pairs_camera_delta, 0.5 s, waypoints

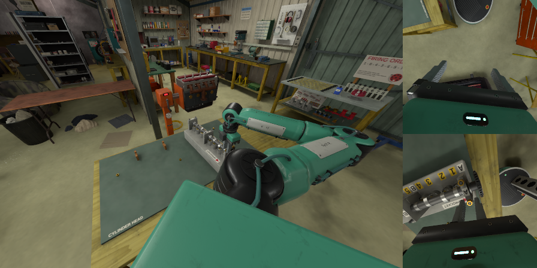R 131 76 691, 0 79 62, 42 56 -71, 22. L -420 212 -115, 1 79 62, 17 61 -78, 110. Base. Head -66 38. Camera 670, 0 -78 -62

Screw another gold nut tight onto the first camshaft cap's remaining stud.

R: position x=-1 y=+1 z=+0 rotation rx=+0.1 ry=-50.3 rz=-39.7 | L: position x=+0 y=+0 z=+0 | base forward=+0 left=+0 turn_left=+0.0 | head pan=+0.1 tilt=+0.0
